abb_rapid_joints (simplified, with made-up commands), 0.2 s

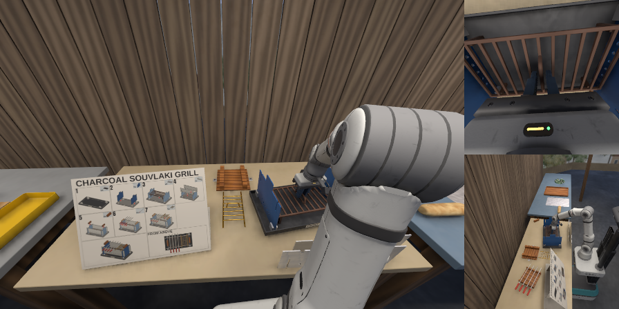R joints 29 10 118 7 46 -40, 460 -202 87, 15 2 -99, -10 99 0, 17. Torso joints 394. Base. Camera 13 142 597, 84 -8 -54, -9 -100 0
MoveAbsJ [29.3,9.6,117.8,7.0,46.0,-39.7], v10, fine, tool0;
g_MoveTo 17.2;
Set_torso [394.4];
Set_base [0.0,0.0,0.0];

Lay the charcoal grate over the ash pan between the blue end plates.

MoveAbsJ [29.3,9.6,117.9,7.0,45.8,-39.7], v10, fine, tool0;
g_MoveTo 23.5;
Set_base [0.2,0.0,0.0];
